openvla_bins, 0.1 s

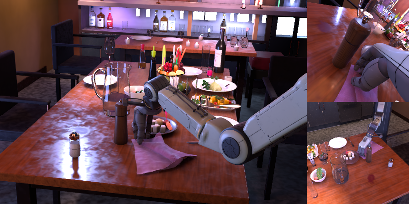R -52 129 1441, -12 94 33, -15 -34 93, 21, tips 19 36 149, 27 76 150, 5 76 150, -16 76 145. Camera 639, 4 -94 -34

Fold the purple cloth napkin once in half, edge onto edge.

128 126 127 128 128 128 47 128 128 128 128 128 128 128 128 128 128 128 128
